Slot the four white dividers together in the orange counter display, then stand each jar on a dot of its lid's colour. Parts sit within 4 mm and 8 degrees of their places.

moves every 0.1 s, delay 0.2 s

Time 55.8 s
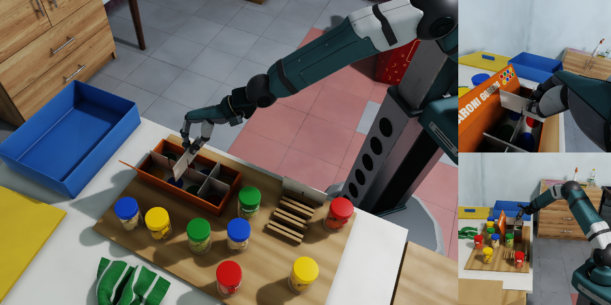C552 R476681393467584458415492552000t515540624i521553625m504554625e595595406

R500505500
R500512500
R500516500
R500516500
R501517500
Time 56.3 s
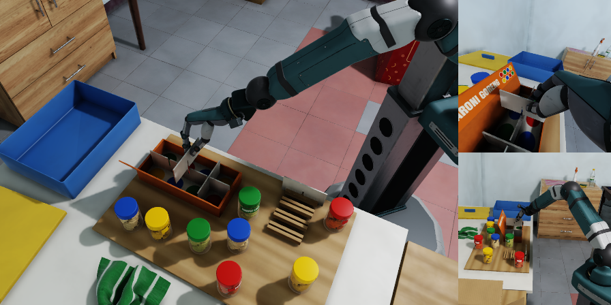C552 R476683393467584458415492552000t515540624i521553625m504554625e594597406

R501519501
R500519501
R500518501
R501514500
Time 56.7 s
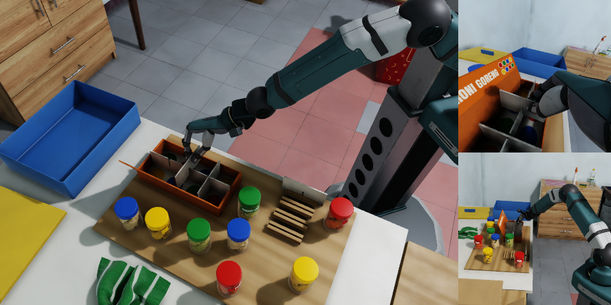C552 R476692394467585458415492552000t515540624i521553625m504554625e592600405

R501510500
R500505500
hold
hold
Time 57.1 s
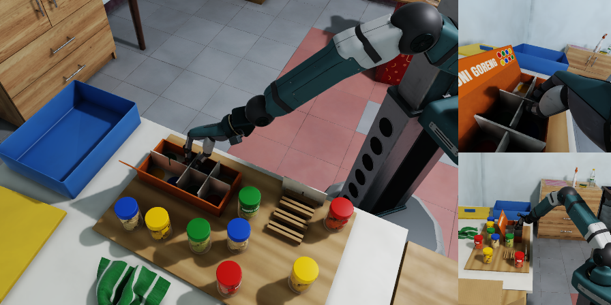C552 R476698394467585458415492552000t515540624i521553625m504554625e590604405

hold
Rt500507497i499494498
R500499500t500502499i500498499m500499499
Rt500499500i500501500m500501500
R500497500t500497500i500504500m500504500
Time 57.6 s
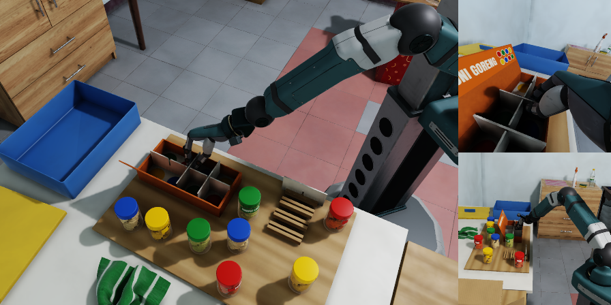C552 R476698394467584458415492552000t515540624i521553625m504554625e590604405

R500489500t500495500i500505500m500505500
R501479500t500494500i500507500m500506500
R503470499i500505500m500504501
R505465496500499500500
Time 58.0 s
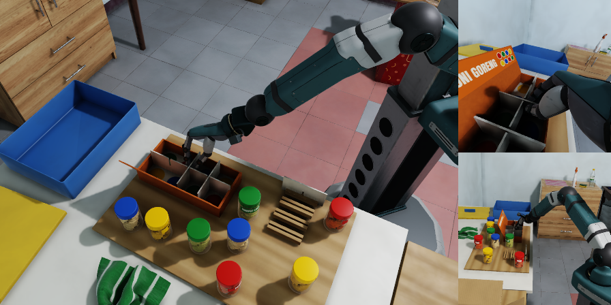C552 R476696394467584458415492552005t515537624i521557625m504557624e590603405

R512470490500498500500
R520477484500498500500
R530485477499496500500
R539492470499495500500
